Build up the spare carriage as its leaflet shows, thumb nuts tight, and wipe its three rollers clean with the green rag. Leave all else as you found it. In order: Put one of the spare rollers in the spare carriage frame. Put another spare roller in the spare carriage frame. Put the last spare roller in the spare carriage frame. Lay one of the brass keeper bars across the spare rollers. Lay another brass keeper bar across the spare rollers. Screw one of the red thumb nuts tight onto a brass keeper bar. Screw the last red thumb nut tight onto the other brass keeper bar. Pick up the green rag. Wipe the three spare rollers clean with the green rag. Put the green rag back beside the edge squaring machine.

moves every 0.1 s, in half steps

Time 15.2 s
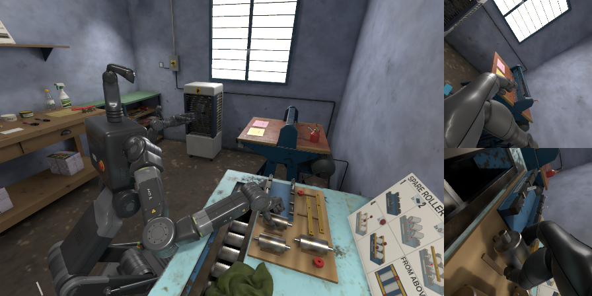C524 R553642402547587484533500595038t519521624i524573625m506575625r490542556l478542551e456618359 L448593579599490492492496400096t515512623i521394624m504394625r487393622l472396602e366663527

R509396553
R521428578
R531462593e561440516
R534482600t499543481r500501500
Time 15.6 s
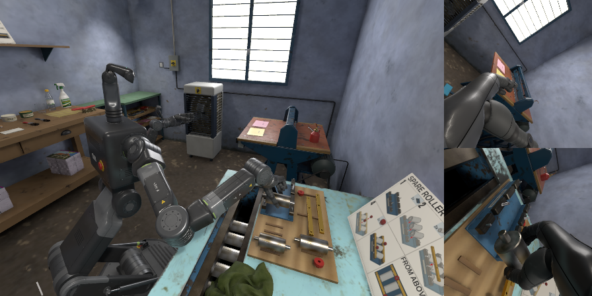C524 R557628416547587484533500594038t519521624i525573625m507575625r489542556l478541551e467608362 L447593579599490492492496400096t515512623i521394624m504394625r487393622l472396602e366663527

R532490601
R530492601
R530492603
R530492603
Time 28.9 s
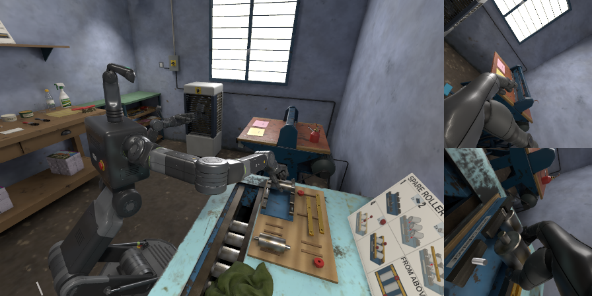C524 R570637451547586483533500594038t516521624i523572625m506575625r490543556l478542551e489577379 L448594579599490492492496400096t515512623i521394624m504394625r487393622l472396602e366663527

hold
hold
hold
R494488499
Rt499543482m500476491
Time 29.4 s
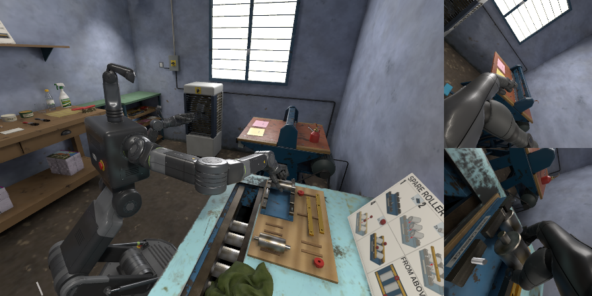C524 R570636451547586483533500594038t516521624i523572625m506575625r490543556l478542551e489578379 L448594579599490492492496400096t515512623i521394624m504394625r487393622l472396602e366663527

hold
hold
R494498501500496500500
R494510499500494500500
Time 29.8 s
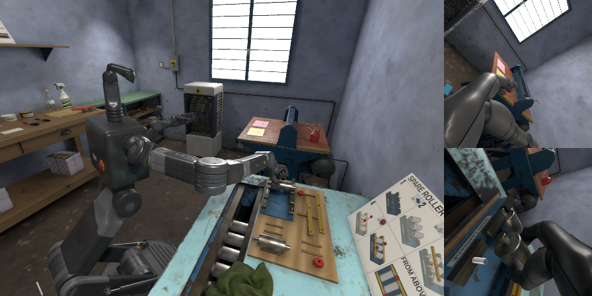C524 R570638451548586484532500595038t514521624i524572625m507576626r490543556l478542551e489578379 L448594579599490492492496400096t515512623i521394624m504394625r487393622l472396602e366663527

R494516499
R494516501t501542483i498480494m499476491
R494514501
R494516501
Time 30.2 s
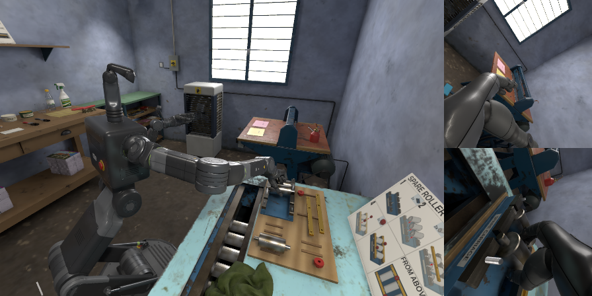C524 R570643451548586485531500595038t514521624i524572625m508576626r490543556l478542551e490578380 L448594579599490492492496400096t515512623i521394624m504394625r487393622l472396602e366663527

R494514501500500498500
R494516501
R494510499t502541484
hold
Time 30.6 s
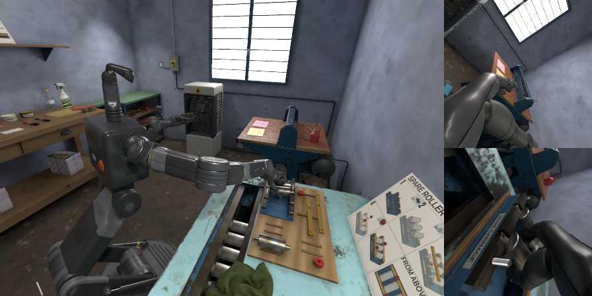C524 R570646450549586485531499595038t514521624i524572625m507575625r490543556l478542551e491578381 L447594579599490492492496400096t515512623i521394624m504394625r487393622l472396602e366663527

Rt503542483m498477492
R496502501498498502500
hold
hold
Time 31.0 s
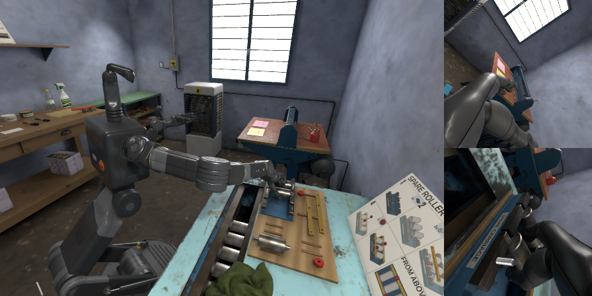C524 R570647450548586484531500595038t516521624i524572625m507575626r490543556l478542551e491578381 L448594579599490492492496400096t515512623i521394624m504394625r487393622l472396602e366663527

R494490501500500500500
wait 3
R494488501
hold
hold
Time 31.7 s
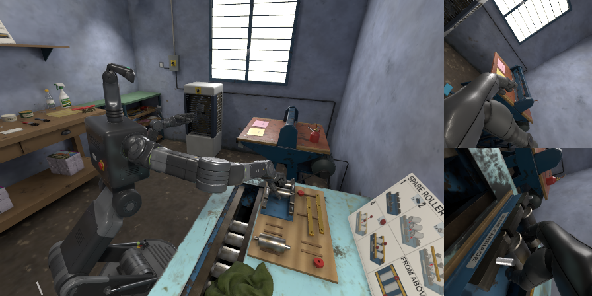C524 R569647450548586484531500595038t516521624i524572625m507575626r490543556l478542551e491578381 L448594579599490492492496400096t515512623i521394624m504394625r487393622l472396602e366663527

hold
Rt501541484m499477491
R496496501t500520495i499490498m500489497
Rt500499500i500501500m500500501
Rm500501500
Rt500499500i500501500m500502500
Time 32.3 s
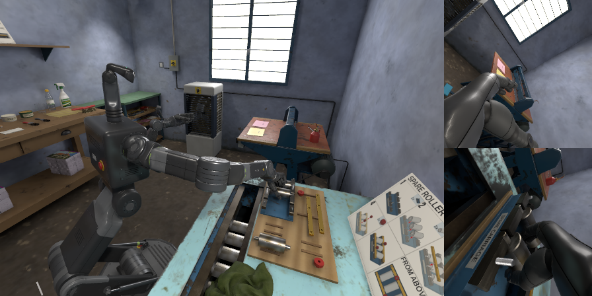C524 R569647450548586484531500595042t516518624i524574626m507577627r490543556l478542551e491578381 L447594579599490492492496400096t515512623i521394624m504394625r487393622l472396602e366663527

Rt499499500i500501500m500502499
Rt499498500i500503500m500503500
Rt499492499i500509499m499507499r500499502l500500502
Rt499494500i499508500m499505500r500498506l501498505
Rt500497500i500503500m499502500r500499504l501497505
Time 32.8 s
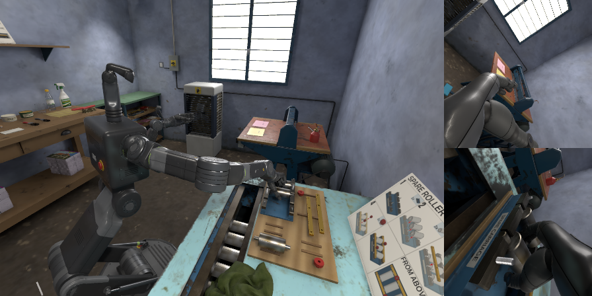C524 R569647450548586484531500595055t515512624i524582625m506581625r490542558l478541553e491578381 L447594579599490492492496400096t515512623i521394624m504394625r487393622l472396602e366663526

Ri500499500m500502500r501497504l501498505
Rt500501500i500498500r501498504l500500503
Rl500500502
Rr500500502l500500502
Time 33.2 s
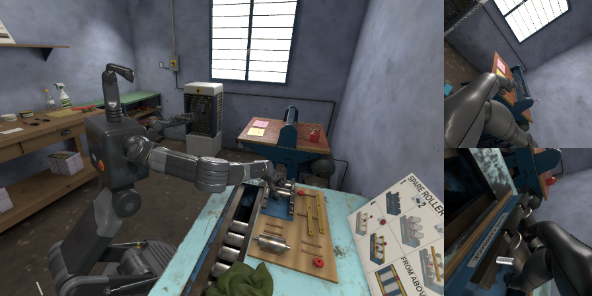C524 R569647450548586484531500595054t515512624i524581625m506582625r491539564l478539559e490578381 L447594579599490492492496400096t515512623i521394624m504394625r487393622l472396602e366663526

Rr499500502
Rr499501501
R498484502r500501501
R500464502m500503500r500501501
R501434504m500502500
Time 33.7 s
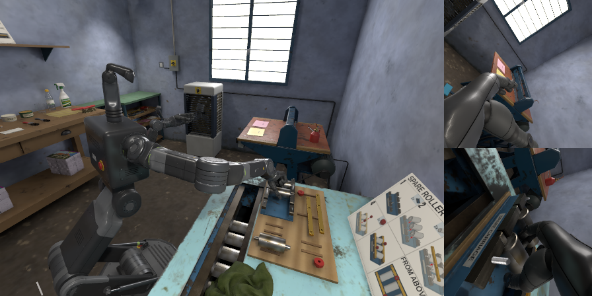C524 R569644450548586484531500595055t515512624i524581625m506583625r490540566l478539560e490578380 L447594579599490492492496400096t515512623i521394624m504394625r487393622l472396602e366663526

R498410502t500499500i500501500m500500499
R492404485t500498500i500502500m500499500
R482414458
R474442429
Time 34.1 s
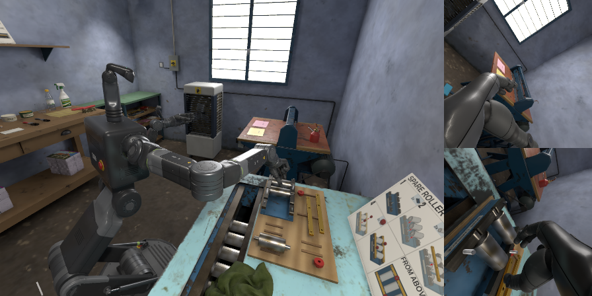C524 R568626447548586484531500595057t515511624i524583625m506583625r490540566l478539560e486582374 L447594579599490492492496400096t515512623i521394624m504394625r487393622l472396602e366663527

R467472408e452620456
R464494396e445626467
R461500392498502500500e442608476
R461500392e443588481
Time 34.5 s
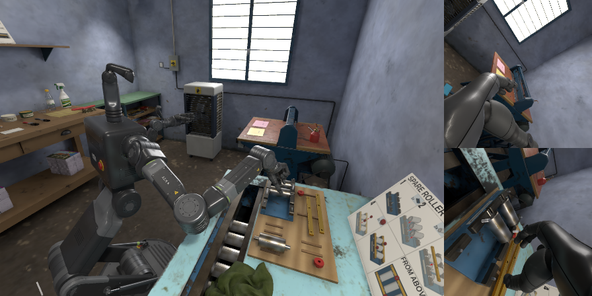C524 R561622426548586485531499595057t515510624i524583625m506583625r490540566l478539560e475607367 L447593579599490492491496400096t515512623i521394624m504394625r487393622l472396602e366663527

R461502394e446568485
R461500394498502500500e450554489
R463500394
R463500394498504502500
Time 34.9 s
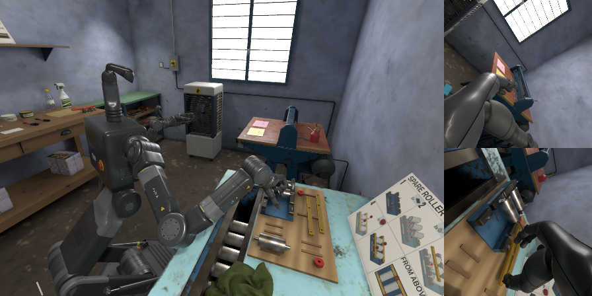C524 R553622404549586485531499595057t515510624i524583625m506583625r490540566l478539560e464620365 L447593579599490492492496400096t515512623i521394624m504394625r487393622l472396602e366663527

R463500394
R467516406
R471540419
R480552444
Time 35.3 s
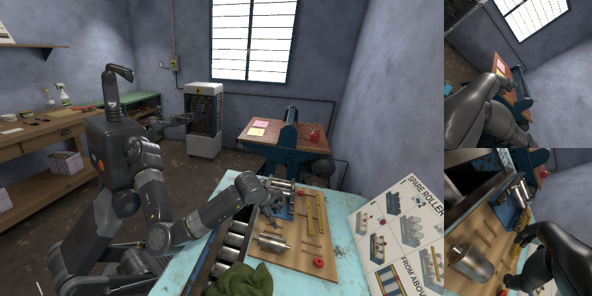C524 R546626384548586484532499595057t515510624i524583625m506583625r490540566l478539560e456627364 L447593579599490492492496400096t515512623i521394624m504394625r487393622l472396602e366663527

R490550473
R499534496
R500514502
hold
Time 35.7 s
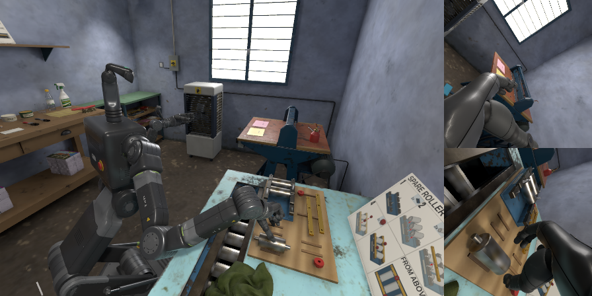C524 R545634381548586484533500594057t515510624i524583625m506583625r490540566l478539560e452630365 L447593579599490492492496400096t515512623i521394624m504394625r487393622l472396602e366663527

hold
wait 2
R501498504
R503500506
hold
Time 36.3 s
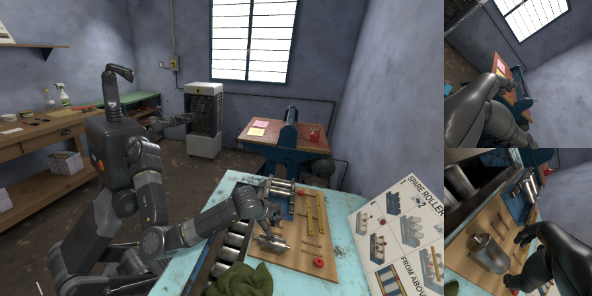C524 R545634381547586484533500594057t515510624i524583625m506583625r490540566l478539560e452630365 L447593579599490492492496400096t515512623i521394624m504394625r487393622l472396602e366663527

hold
hold
R500520502
R500542502
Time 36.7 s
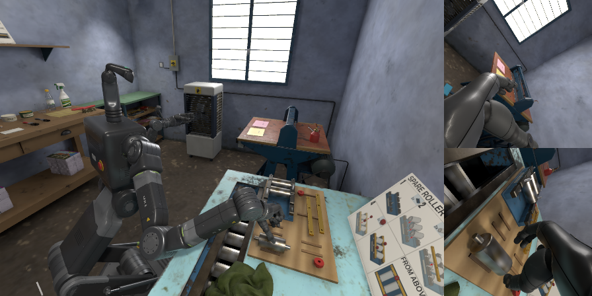C524 R545637381547587484533500594057t515510624i524583625m506583625r490540566l478539560e452631365 L447593579599490492492496400096t515512623i521394624m504394625r487393622l472396602e366663527

R498552502
R499544504
R499542504
R500538502t500503500i500497500m500497500e486510502
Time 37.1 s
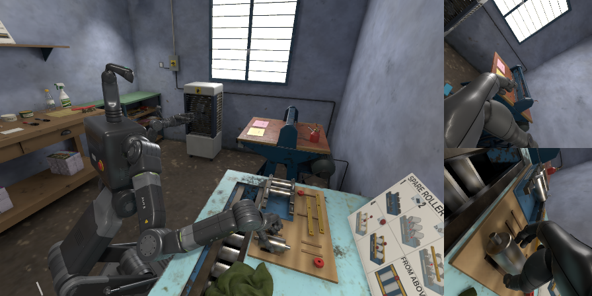C524 R545647381547587484533500594057t515511624i524583625m506583625r490540566l478539560e448635367 L447593579599490492492496400096t515512623i521394624m504394625r487393622l472396602e366663527

R500528502t500505500i500495500m500495500
R500516502t500505500i500495500m500495500
R500506502t500511499i500495500m500495499r500500499l501500499
Rt500501500i500499500m500499500r500499500l501500500
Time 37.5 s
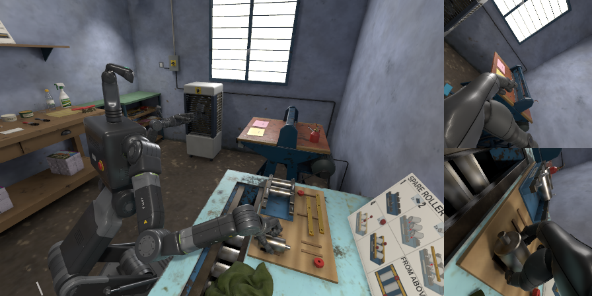C524 R545650381548586484533500594044t515518624i524577625m506577625r490540566l479539559e447636367 L447593579599490492492496400096t515512623i521394624m504394625r487393622l472396602e366663527

Rt500506499i500496499m500496499r500500499
Rt500498500i500497500m500501500r500500501
Ri500492500
Rt501508499i500497500m500496499r500501500
Rt502527494i499489498m500487497r500500497l500500498
Rt504542486i498481495m499480494
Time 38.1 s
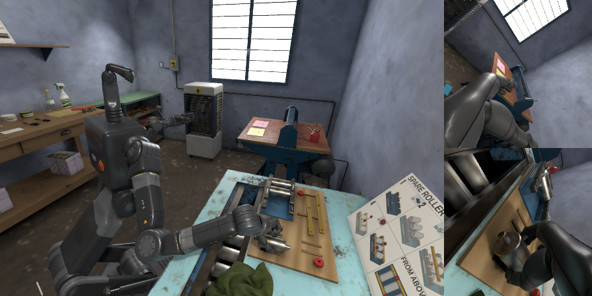C524 R545650381548586484533500594040t515519624i524574625m506576625r490541565l479539559e447636367 L447593579599490492492496400096t515512623i521394624m504394625r487393622l472396602e366663527

Rt504543483i498478494m499478493r500500497l501500497
Rt504544482i498476493m499476492r500500497
Rr500500497l501500498
Rr500500497l500500498
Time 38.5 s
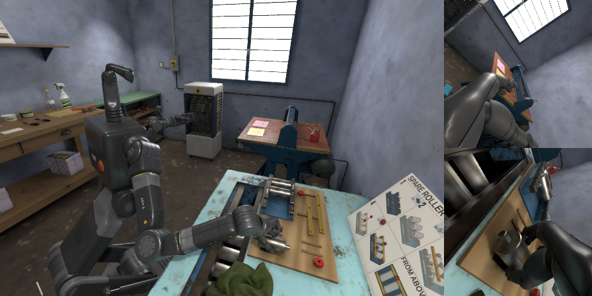C524 R545650381548586484533499594038t516521624i524572625m506575625r490540562l479539556e447636367 L447593579599490492492496400096t515512623i521394624m504394625r487393622l472396602e366663527

Rr500500497l500500498
hold
R498494502t503544481i497478493r500501497l500501498
R498476502
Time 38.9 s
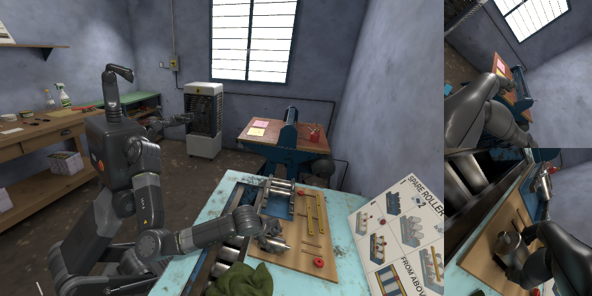C524 R545650381548587484533499594038t516521624i524572625m506575625r490540559l479540554e446636367 L447593579599490492492496400096t515512623i521394624m504394625r487393622l472396602e366663527

R501448504
R503410510i498477493r499501499l500501498
R503386522
R509390551
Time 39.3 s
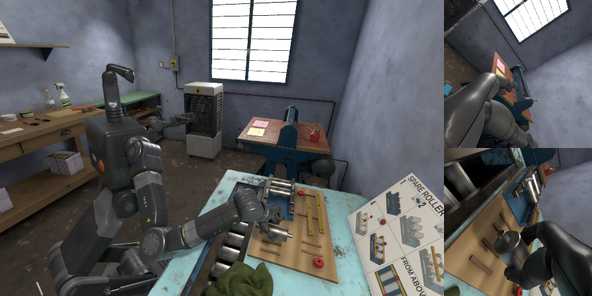C524 R546635383547587484533500594038t518521624i525572625m506575625r490541557l478541551e451631365 L447593579599490492492496400096t515512623i521394624m504394625r487393622l472396602e366663527

R521416578t500544481r500502499
R532452599
R537480606
R537494610
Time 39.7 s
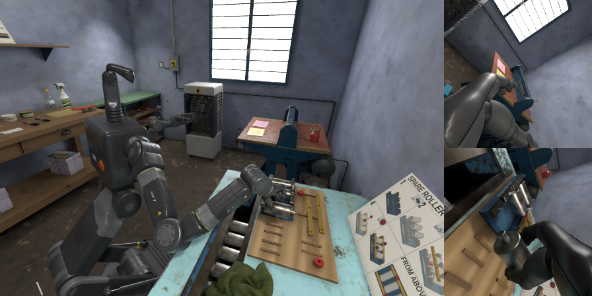C524 R553628403547587483533500594038t517521624i525572625m506575625r490543556l478541551e462624365 L448594579599490492492496400096t515512623i521394624m504394625r487393622l472396602e366663527

R535494608
R533494609
R533494607
R531502593
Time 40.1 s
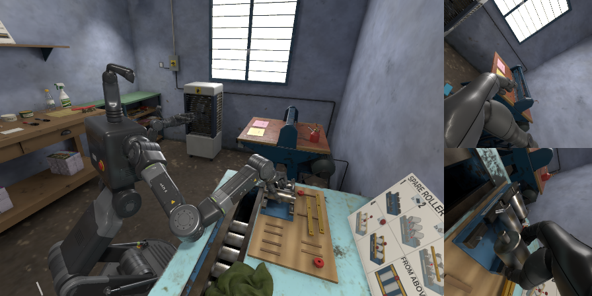C524 R560629423547587483533501594038t517521624i525572625m506575625r490543556l478541551e472614368 L448594579599490492492496400096t515512623i521394624m504394625r487393622l472396602e366663527

R524514571
R512524543e517476506
R505524520e502492500
R499512504e498502498
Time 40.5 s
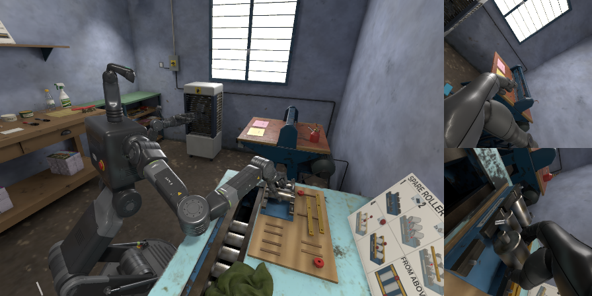C524 R564636433547587483533501594038t517521624i525572625m506575625r490543556l478541551e477608369 L448594579599490492492496400096t515512623i521394624m504394625r487393622l472396602e366663527

Re498502498
hold
R496486503
R496490503t500544481
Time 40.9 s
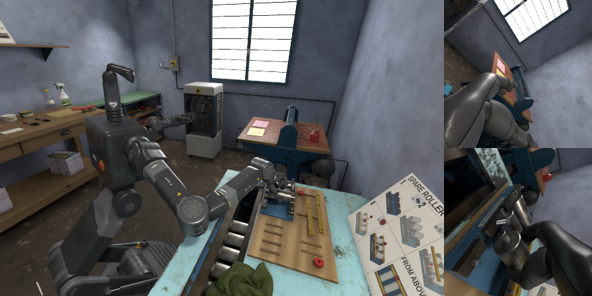C524 R564637433547587483533500594038t517521624i525572625m506575625r490543556l478541551e477608369 L448594579599490492492496400096t515512623i521394624m504394625r487393622l472396602e366663527

R494498501500498498500
R494508499499494496500
R492516499
R494516501
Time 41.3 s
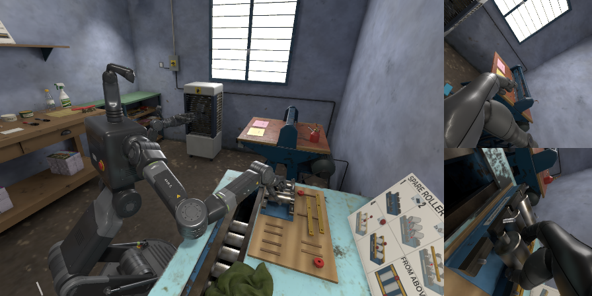C524 R564641433549586485530500595038t516521624i525572625m507575625r490543556l478541551e476610369 L448594579599490492492496400096t515512623i521394624m504394625r487393622l472396602e366663527

R494514501
R496514501
R496514503
R496514503
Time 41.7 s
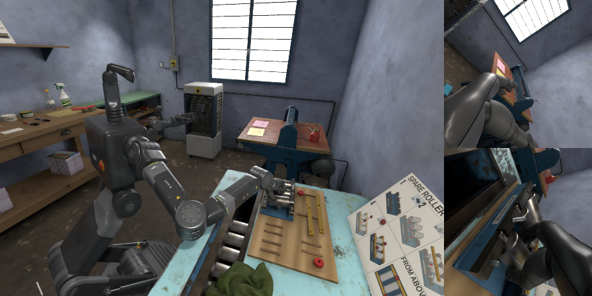C524 R564645433550585484531500595038t516521624i524572625m506575625r490543556l478541551e475612369 L448594579599490492492496400096t515512623i521394624m504394625r487393622l472396602e366663527

hold
hold
R498494502
hold
R498498502t499535488i498484496m500483495
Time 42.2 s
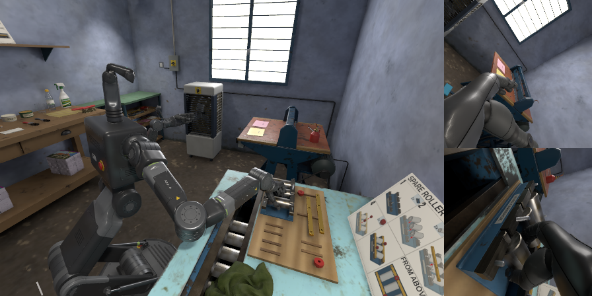C524 R564647432549586484531500595038t516521624i524572625m506575625r490543556l478541551e474613369 L448594579599490492492496400096t515512623i521394624m504394625r487393622l472396602e366663527

Rt499512498i499494499m500494499
Rt500499500i500501500m500501500
Rt500499500i500501500
Rt499499500i500502500m500502500
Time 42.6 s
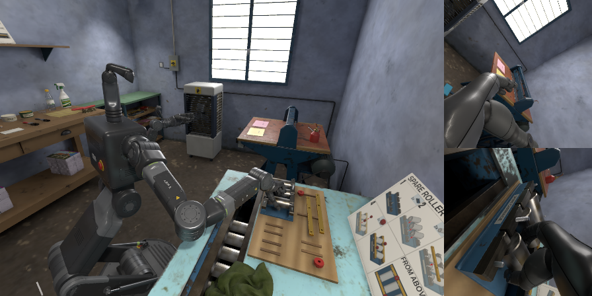C524 R564647433550585485531499595043t517517625i525573625m507576625r490543556l478541551e475613369 L447594579599490492492496400096t515512623i521394624m504394625r487393622l472396602e366663527

Ri500502500m500503500
Rt499496499i500505500m500506500r500499501l500499501
R496500501t499493499i500507500m500508500r500500503l501498503
Rt499495499i499505500m500509500r500499504l501498505
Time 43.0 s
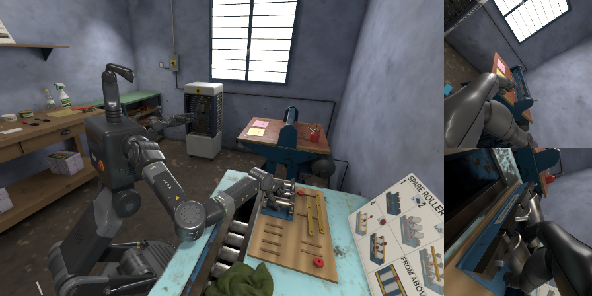C524 R564646432550586485531499595053t516512624i525580626m506580625r490543558l479540553e475613369 L447594579599490492492496400096t515512623i521394624m504394625r487393622l472396602e366663527

Rt499499500m500509500r500497505
Rm500509500r500498506
Rl500501503
Rm500509500r500501503
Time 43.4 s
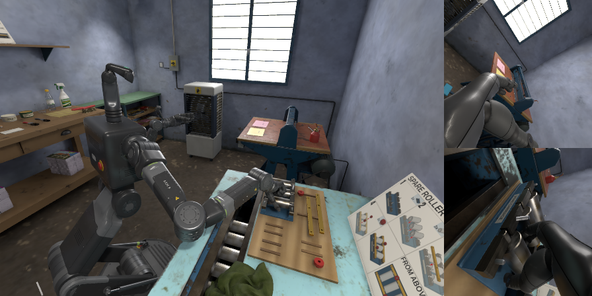C524 R563647432549586485531499595055t515512624i524581625m506583625r490540564l479540557e474613369 L447593579599490492492496400096t515512623i521394624m504394625r487393622l472396602e366663527

Rt500501500r500500502l500500502
hold
R499496506m501509500l500500501
R499476506l500500501
R499450506m501510500
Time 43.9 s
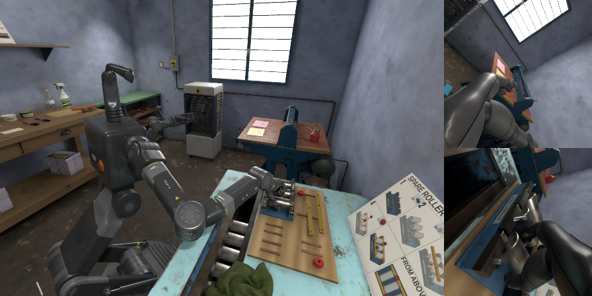C524 R563644432549586485531499595057t515513624i524581625m507588625r490540566l478539559e474613369 L447593579599490492492496400096t515512623i521394624m504394625r487393622l472396602e366663527

R499422506
R498410502m500498500
R498418500m500491500
R498442500m499490500
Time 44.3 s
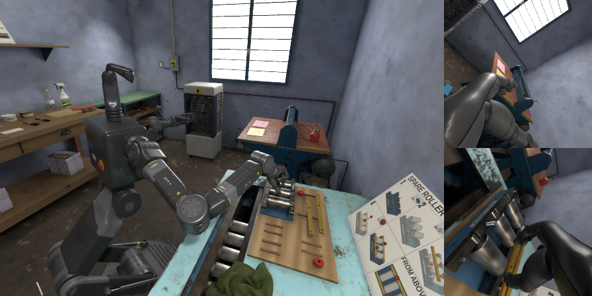C524 R563628433549586485530500595056t515513624i524581626m507586625r490540566l478539559e477607369 L447594579599490492492496400096t515512623i521394624m504394625r487393622l472396602e366663527

R498468500m500492500
Rm500496500
hold
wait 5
Rt500499500i500501500m500499500
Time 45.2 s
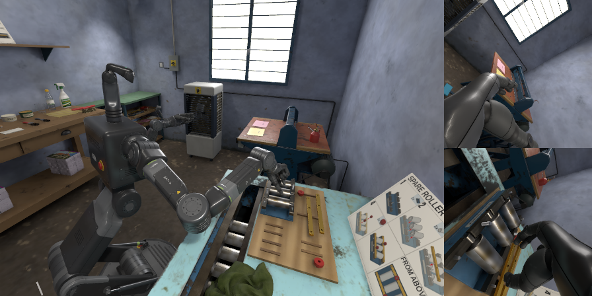C524 R563625432549586485530500595053t515513624i524581625m507581625r490540566l478539559e478606369 L447594579599490492492496400096t515512623i521394624m504394625r487393622l472396602e366663527

Rt500494501i498508501m499490497
Rt500485501i495516501m498471480
Rt500479499i494519499m499466461
Rt500482498i494516497m501477457
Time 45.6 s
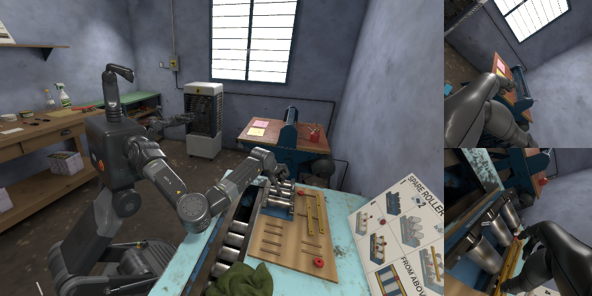C524 R563625432549586485530500595061t515499625i519597626m505552604r490540566l478539559e478606369 L447594579599490492492496400096t515512623i521394624m504394625r487393622l472396602e366663527

Rm501491472
Rm501499489
Rm500500496
Rm500500498
R502498500502504500500t500505501i499495501
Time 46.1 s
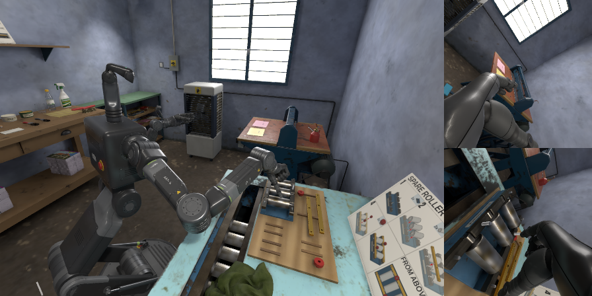C524 R563625432549586485531500595072t515488623i516606624m506544575r490540566l478539559e478606369 L447594579599490492492496400096t515512623i521394624m504394625r487393622l472396602e366663527

R506498499504510501500t500511502i499489502
R514498496509518505500t500512501i500489501
R520498495513526506500t500511499i500488496
R524498495515532508500t500510493i500489490
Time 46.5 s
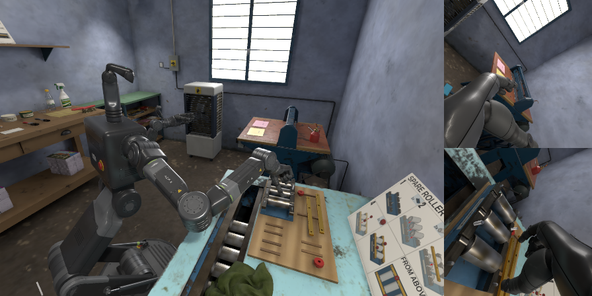C524 R567625431544589484545494589048t515503624i515589623m506544575r490540566l478539559e479604370 L447594579599490492492496400096t515512623i521394624m504394625r487393622l472396602e366663527

R525498495515534508500t500511487i501488484
R525498493517534508500t500511484i501489487e508474501
R525498493517534508500t501509488i501489492e508472501
R525498493517534508500t501512494i501490498
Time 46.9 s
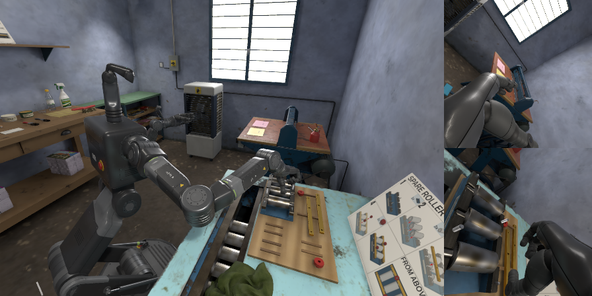C524 R572626429534593486566488574027t516517608i516574608m506544575r490540566l478539559e481599370 L447594579599490492492496400096t515512623i521394624m504394625r487393622l472396602e366663527

R525498493517534508500t501510498i501494500
R525498493515534508500t501504499i501496500
R525498493515534508500
R525498493517534508500t500499500
